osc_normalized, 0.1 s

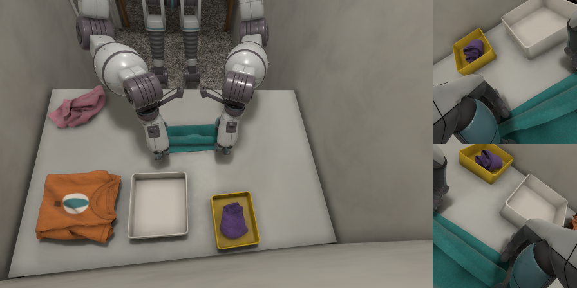R 662 -85 49, -34 2 -94, 94 2 -34, 41, tips 22 27 153, 30 89 155, 6 89 154. L 666 123 52, -34 -3 -94, -94 1 34, 41, tips 21 -27 153, 30 -89 155, 6 -89 155. Base. Camera 1035 -42 822, -40 18 -90, 14 98 13

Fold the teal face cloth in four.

[0.030, -0.010, 0.024, 0.000, -0.038, -0.007, 0.30, 0.000, 0.000, 0.000, 0.000, 0.000, 0.000, 0.000, 0.000, 0.000, 0.030, 0.010, 0.024, 0.000, -0.028, 0.000, 0.30, 0.000, 0.000, 0.000, 0.000, 0.000, 0.000, 0.000, 0.000, 0.000, 0.000, 0.000, 0.000]
